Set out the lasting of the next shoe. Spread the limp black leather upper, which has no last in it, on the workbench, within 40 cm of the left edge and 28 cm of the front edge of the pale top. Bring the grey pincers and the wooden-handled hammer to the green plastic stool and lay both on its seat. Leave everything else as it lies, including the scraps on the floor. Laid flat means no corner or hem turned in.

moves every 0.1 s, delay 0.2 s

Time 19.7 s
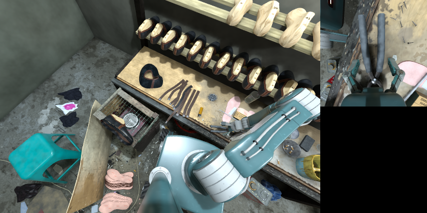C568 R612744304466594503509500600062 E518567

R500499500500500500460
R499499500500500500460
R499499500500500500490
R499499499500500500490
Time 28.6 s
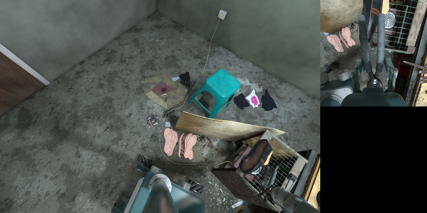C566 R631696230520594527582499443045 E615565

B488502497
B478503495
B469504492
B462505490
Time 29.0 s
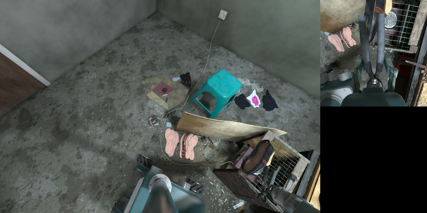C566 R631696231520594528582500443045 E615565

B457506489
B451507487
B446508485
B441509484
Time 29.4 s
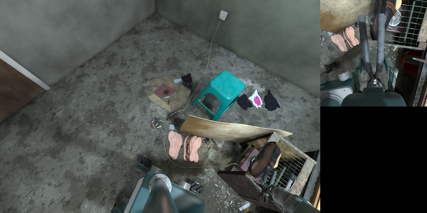C566 R631696231520594528582500443045 E615565

B437509483
B434510483
B432510482
B431510482
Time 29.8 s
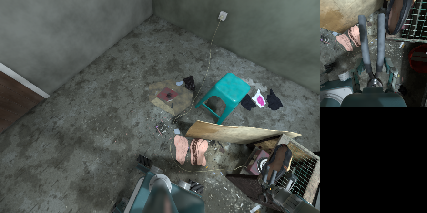C566 R631696231520594528582499443045 E615565

B430510482
B430511481
B432511482
B434510482
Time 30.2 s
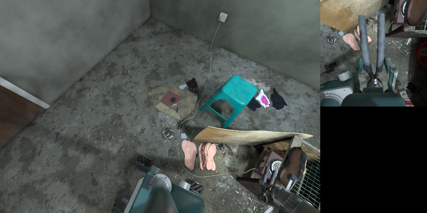C566 R631696230520594528582499443045 E615565

B437509483
B441508484
B445508486
B451507487
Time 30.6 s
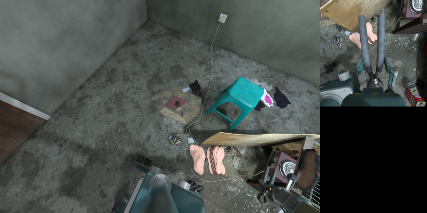C566 R631696230520594527582499443045 E615565

B457506489
B464505490
B471504492
B478503494
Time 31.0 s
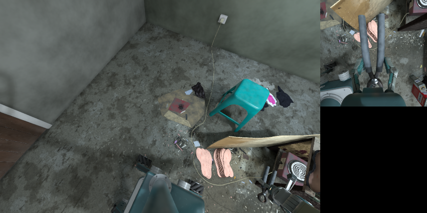C566 R631696230520594527582499443045 E615565

B486502497
B494501499
B495504500
B490511500
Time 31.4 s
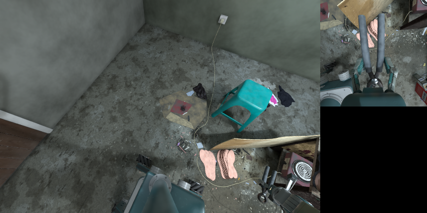C566 R631696230520594527582499443045 E615565

B481520501
B472529502
B465536502
B460541502
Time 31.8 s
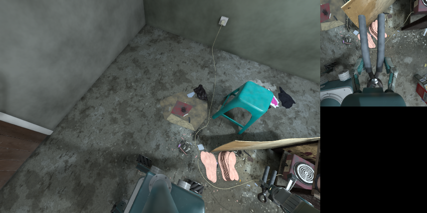C565 R631696231520594528582500443045 E615565

B457544503
B455545503
B456544503
B458542503
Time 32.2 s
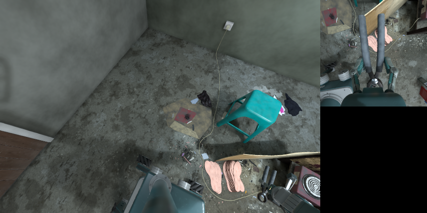C566 R631696231520594528582499443045 E615565

B461539503
B466534503
B473527502
B481519501
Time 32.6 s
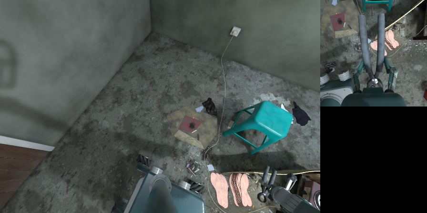C566 R631696230520594527582499443045 E615565

R498497498501500500500 B490510501
R498497498
hold
hold
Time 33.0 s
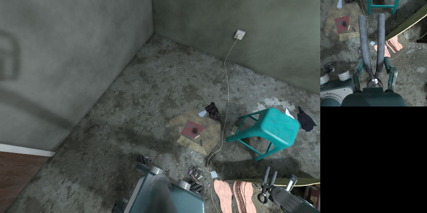C566 R630696229519594528582500443045 E615565

hold
hold
hold
hold
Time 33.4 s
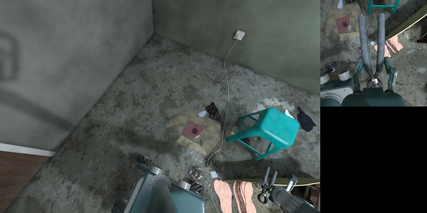C566 R631696230520594528582500443045 E615565

hold
hold
hold
B500504500
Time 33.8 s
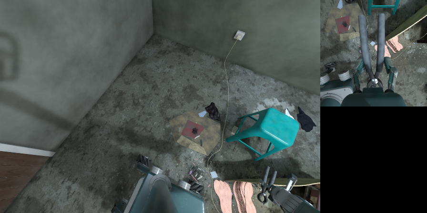C566 R631696230519594528582500443045 E615565

B501511499
B502520498
B503529498
B504537498
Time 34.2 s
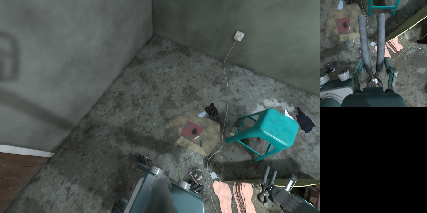C566 R631696231520594528582500443045 E615565

B504544497
B505550497
B506556496
B506560496
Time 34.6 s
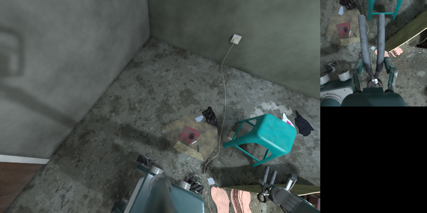C566 R631696231520594528582500443045 E615565

B506563496
B507566495
B507568495
B507569495
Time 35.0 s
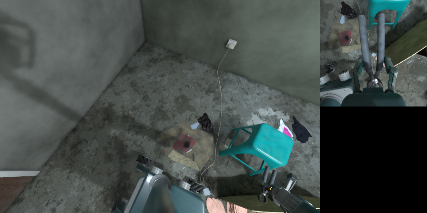C566 R631696231520594528582500443045 E615565

B507569496
B507568496
B506565495
B506561495
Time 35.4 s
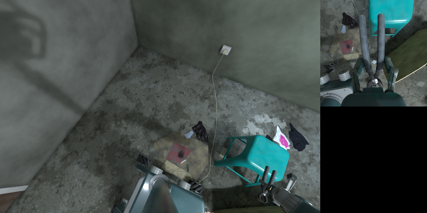C566 R631696230519594528582500443045 E615565

B506557496
B505552497
B504546497
B504538497
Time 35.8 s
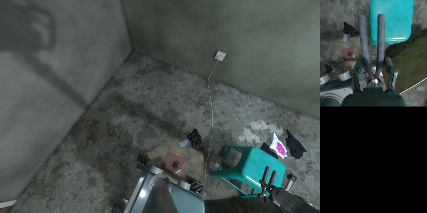C566 R631696230519594528582500443045 E615565

B504530498
B502522499
B501515499
hold
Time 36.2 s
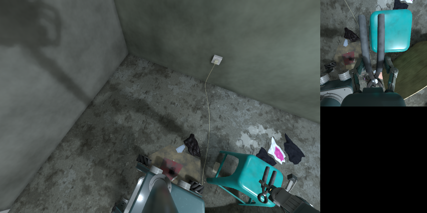C566 R630696229519594528582500443045 E615565

hold
hold
R505509505 B500501500
R513523511500501500500
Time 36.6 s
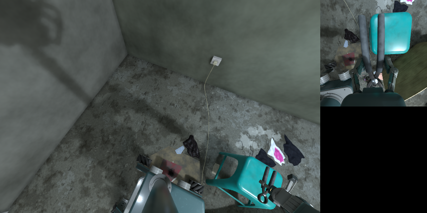C566 R631695229520594528582500443045 E615565

R519534516500502500500
R523537517
R525539518500502499500
R525540518500502499500
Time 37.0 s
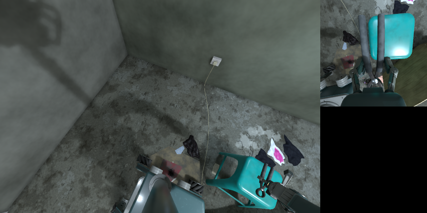C566 R639710236519594528581500441045 E615565

R524540518501502499500
R524540517501502499500
R519540513500502499500
R512539508
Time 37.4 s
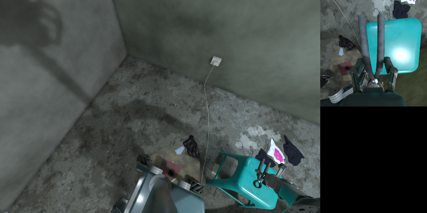C566 R648726243520594527580500439045 E615565

R506531504
R501521501
R500509500
hold
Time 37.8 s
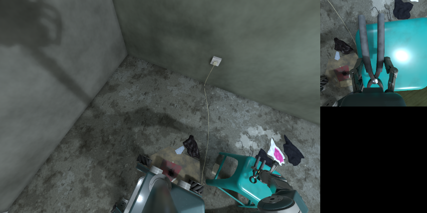C566 R653742246521594527579500438045 E615565

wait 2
R499497499
hold
R499500499
R499505500
R499508501
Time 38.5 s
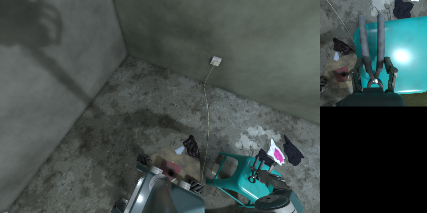C566 R653744246521594527579500438045 E615565

R499509501501501500500
R499509500
R499508500
R499504500
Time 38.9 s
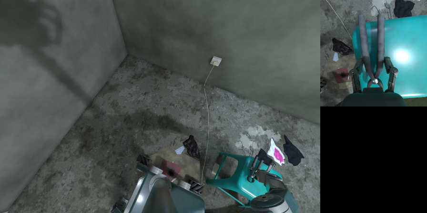C566 R653749247521594527578501438045 E615565

R499500500
hold
hold
R499499500499500500512
hold
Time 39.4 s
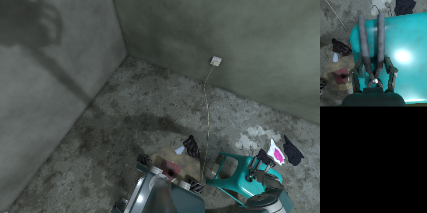C566 R653751247521594527578501438045 E615565

hold
hold
R499491499
R498477497
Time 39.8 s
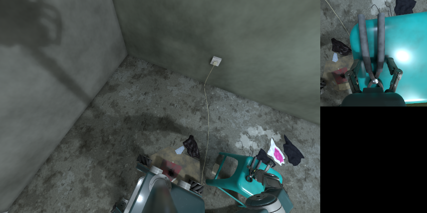C566 R653752247521594527578500438058 E615565

R497465496
R494458496
R490454496
R486449495
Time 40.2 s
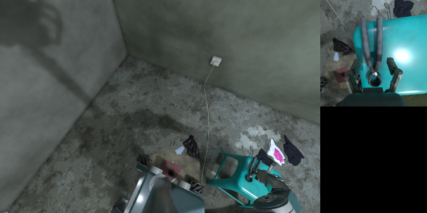C566 R652741246521594527578500438058 E615565

R483447493500499500500
R482447491
R486453481499496499484
R494465466497490497500
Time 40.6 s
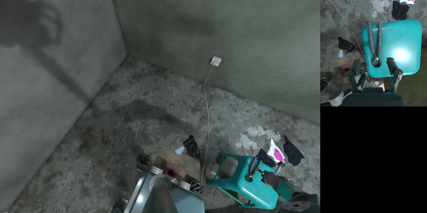C566 R647720243522594527579499438058 E615565

R501479455495486496500
R507492449494484495500
R509499447494483495500
R508501446494483495500
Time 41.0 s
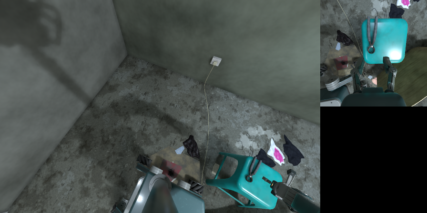C566 R645708231522594525585494448041 E615565

R506502446493483495500
R503502446493483495500
R501501446494483495500
R499501446494483496500
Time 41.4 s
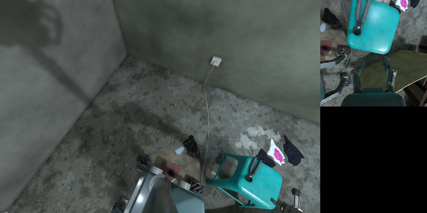C566 R649709205524595522595482476042 E615565

R497502445493483496500
R495502446493483496500
R493501447493483496500
R491501446493483496500
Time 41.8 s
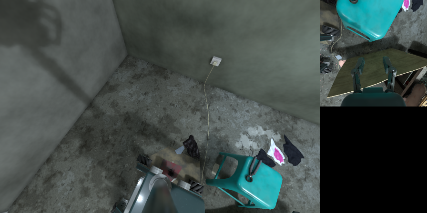C566 R649710181524595519597474504042 E615565

R488501447493483496500
R486501448493483497500
R484501448493483497500
R482502449494483497500
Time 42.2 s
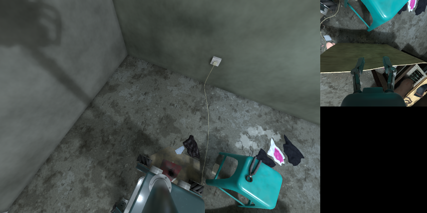C566 R645711158525595516591471531042 E615565

R480502450494483498500
R478502450493482498500
R476501451493482497500
R474501452493483497500
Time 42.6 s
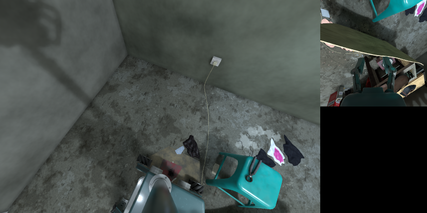C566 R637713135525596513578472556042 E615565

R472501453493483498500
R470502455493482499500
R468502456494482499500
R467502457494483498500
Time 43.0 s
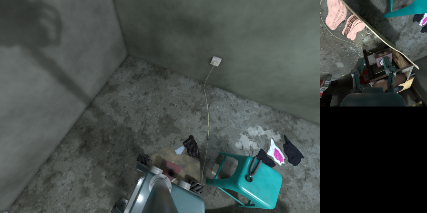C566 R626714114526596510559476577042 E615565

R465502459494483498500
R463502461494482499500
R462501462493482499500
R460501464493482499500
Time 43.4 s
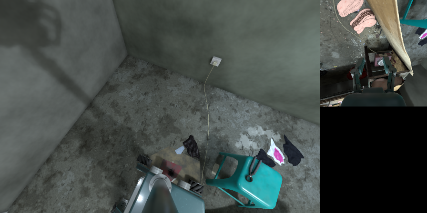C566 R613715098526596508539482590042 E615565

R459501466494483500500
R458502467494483500500
R458502469494483499500
R458501472494483499500
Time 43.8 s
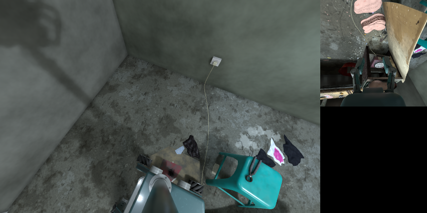C566 R594717080525597506510491599042 E615565

R463501477495485500500
R473501484497489500500
R484500491498494500500
R493498496
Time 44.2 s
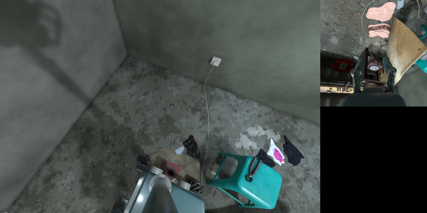C566 R577718068524597504486499599042 E615565

hold
R500498501
hold
hold
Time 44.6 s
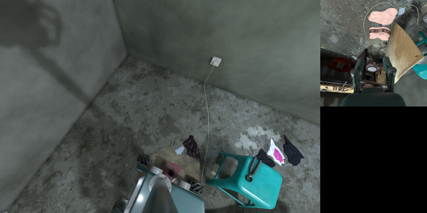C566 R574718067524597504483500599042 E615565

hold
R501498501
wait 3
B500498500
B500492500
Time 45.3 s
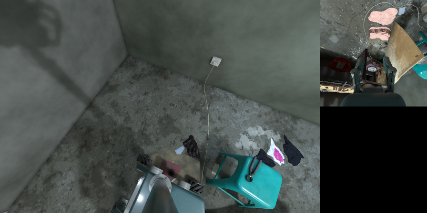C566 R575718067524597504483500599042 E615565

B499483501
B499473502
B498464502
B498457502
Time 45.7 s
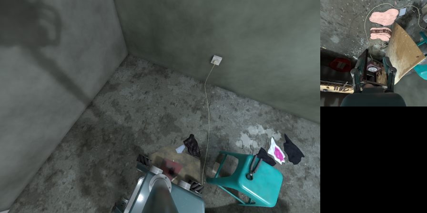C566 R574718066524597504483501599042 E615565

B498451502
B498446502
B497441503
B497437503
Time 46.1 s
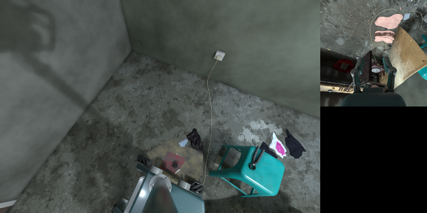C566 R574718066524597504483500599042 E615565

B497434503
B497432503
B496431504
B496431503
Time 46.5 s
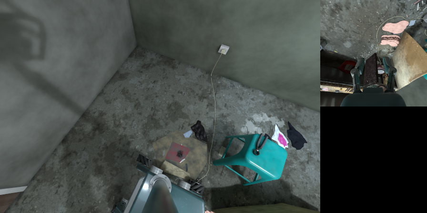C566 R575718066524597504483500599042 E615565

B497433503
B498436503
B498439503
B497444503
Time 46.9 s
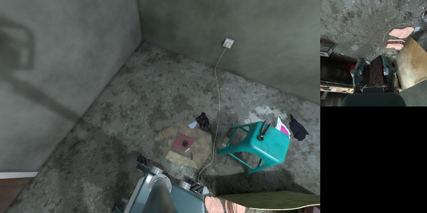C566 R575718067524597504483500599042 E615565

B497450502
B498457502
B499464502
B499473501
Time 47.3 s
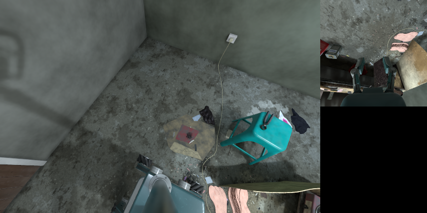C565 R575718067524597504483500599042 E615565

B499481501
B499490501
B501495500
B507493499
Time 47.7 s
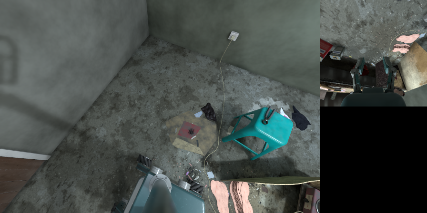C565 R575718068524597504483500599042 E615565

B515484498
B523474497
B530465496
B535459496
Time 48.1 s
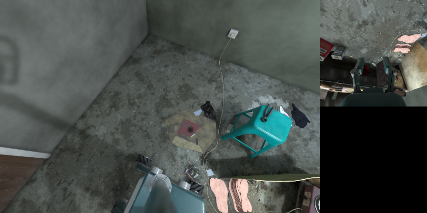C566 R574718066524597504483501599042 E615565

B539456495
B542454495
B543453495
B543454494
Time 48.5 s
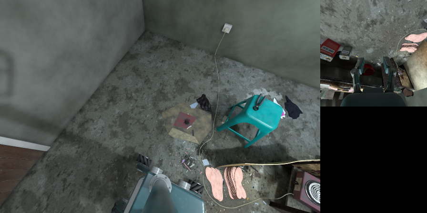C566 R574718066524597504483500599042 E615565

B540456494
B536460495
B532465496
B526472497
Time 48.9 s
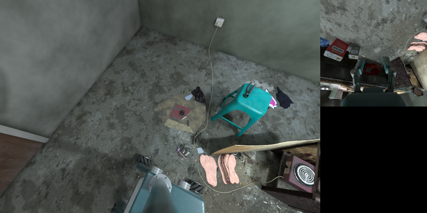C566 R575718067524597504483500599042 E615565

B518480498
B510489499
B504497500
B506501501
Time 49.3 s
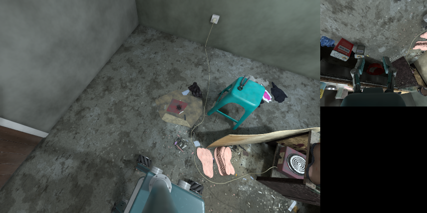C565 R575719068524597504483500599042 E615565

B514501502
B524500504
B532499506
B539499507
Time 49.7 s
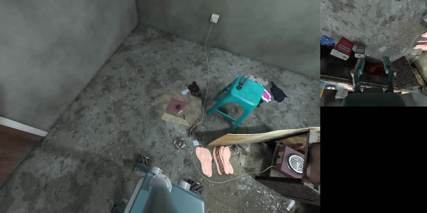C566 R575718067524597504483500599042 E615565

B546500508
B552501510
B557502511
B562502511
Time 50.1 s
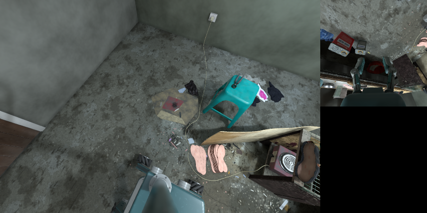C566 R575718067524597504483500599042 E615565

B565502512
B567502513
B569502513
B570502513
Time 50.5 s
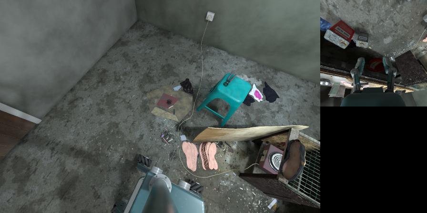C566 R575718067524597504483500599042 E615565

B569502513
B567501512
B566501512
B562501512
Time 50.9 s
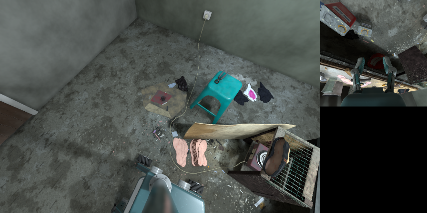C566 R575718067524597504483500599042 E615565

B557502511
B551501509
B545501508
B539501507
